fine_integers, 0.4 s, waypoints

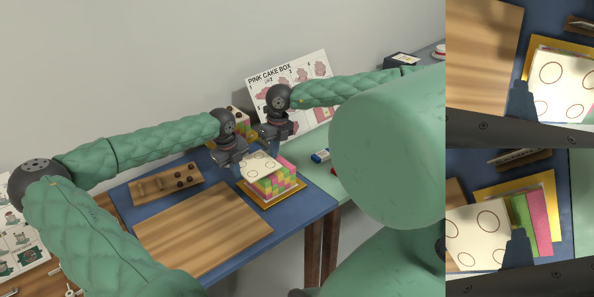R 803 -154 904, -2 17 -99, 17 -97 -17, 0. L 776 -8 903, 3 -15 -99, 17 -97 15, 0. Camera -81 269 1642, 79 -22 -58, -35 -93 -12
80289,-15363,90423,-29630,-2542,102,0,77629,-783,90341,29770,2571,245,0

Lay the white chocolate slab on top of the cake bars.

80500,-20094,89764,-29493,-2856,207,0,77734,-6149,89758,29593,2757,204,10
